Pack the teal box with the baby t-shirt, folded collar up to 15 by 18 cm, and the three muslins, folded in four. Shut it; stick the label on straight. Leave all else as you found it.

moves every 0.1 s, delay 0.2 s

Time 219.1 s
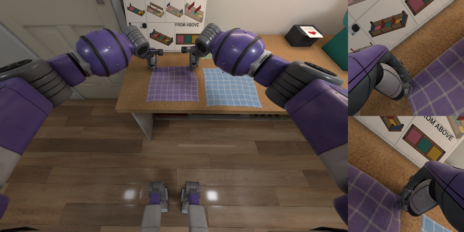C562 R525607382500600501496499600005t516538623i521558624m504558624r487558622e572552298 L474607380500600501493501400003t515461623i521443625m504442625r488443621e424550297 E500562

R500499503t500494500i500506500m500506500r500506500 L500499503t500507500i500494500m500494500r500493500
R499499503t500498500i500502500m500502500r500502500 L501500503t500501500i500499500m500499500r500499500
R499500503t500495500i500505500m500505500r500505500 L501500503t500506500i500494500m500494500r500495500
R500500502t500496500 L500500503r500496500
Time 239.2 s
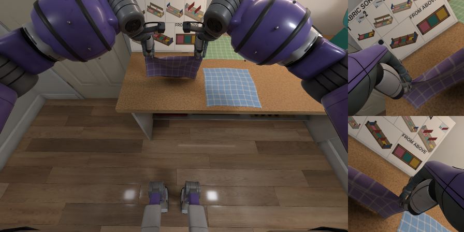C562 R525580364500600505501495600000t515541623i521554625m504556625r487551622e587544294 L476580365500600505499505400000t516456622i521442624m505441624r488444622e413540294 E500562

R500517484508500500500 L499518484508500500500
R500517483508500500500 L500517483507500500500
R499517483507500500500e508511489 L500516483507500500500e491510490
R499517483507500500500e507510490 L500517483507500500500
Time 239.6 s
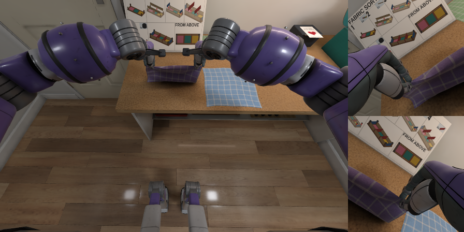C562 R526588358500599516501484599000t515541623i521554625m504556625r487551622e592550289 L476588359500599517499517401000t516456622i521442624m505441624r488444622e409546290 E500562

R500517483507500500500 L499516483508500500500
R500517482508500499500 L499516482508500500500
R500515482508500500500 L500515482507500500500
R500516481508500500500 L500516481507500500500
